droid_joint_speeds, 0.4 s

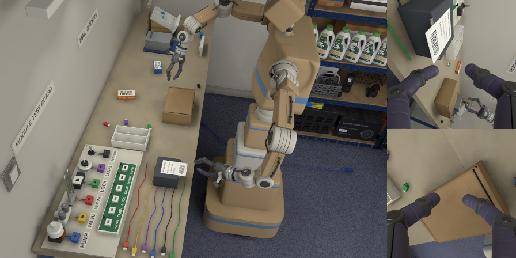R joints 97 8 -116 63 -47 15 -80, 538 -76 160, 21 31 -93, -56 -74 -37, 29, tips 0 -24 146, 0 22 147. L joints 40 87 -124 90 64 19 -92, 330 498 137, 87 -37 -32, 35 0 94, 34, tips 0 26 146, 0 -25 147. Torso joints 566. Base. Camera 330 1589 1428, 3 -71 -70, -99 -12 8

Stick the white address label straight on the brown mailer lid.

[0.00, 0.00, 0.00, 0.00, 0.00, 0.00, 0.00, 0.91, 0.000, 0.017, 0.000, 0.000, -0.018, 0.000, -0.16, -0.38, 0.04, -0.43, 0.16, -0.14, 0.19, 0.72, 0.000, 0.000, 0.000, 0.000, 0.000, 0.000, 0.000, 0.000, 0.000, 0.000]
